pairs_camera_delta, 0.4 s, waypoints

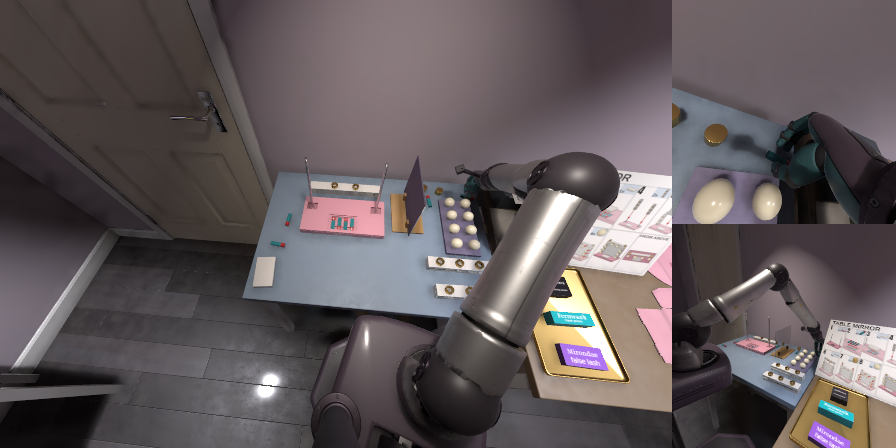R 497 -117 921, 0 53 85, 41 -78 48, 23, tips 15 28 124, 23 66 125, 6 66 125, -10 40 66, -21 39 60. Base. Camera 746, 0 -53 -85

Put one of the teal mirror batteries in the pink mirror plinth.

position x=+0 y=+7 z=+11 rotation rx=+0.1 ry=+0.6 rz=+0.5 grip=-23 thumb thumb_x=+0 thumb_y=+8 thumb_z=+0 index index_x=+0 index_y=-7 index_z=+0 middle middle_x=+0 middle_y=-9 middle_z=+0 ring ring_x=+0 ring_y=+0 ring_z=+0 little little_x=+0 little_y=+0 little_z=+0
